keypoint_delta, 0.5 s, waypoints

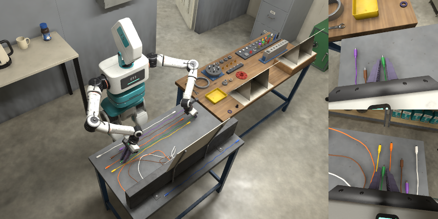R -212 1699 1067, -39 86 -31, -62 0 78, 19. L 320 1699 1500, 38 87 32, 63 0 -78, 19. Base. Camera 1716, 3 74 68, 100 -4 0

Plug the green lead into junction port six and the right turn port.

R500500500489500515512500485 L500500500488500515512500485 B500500500
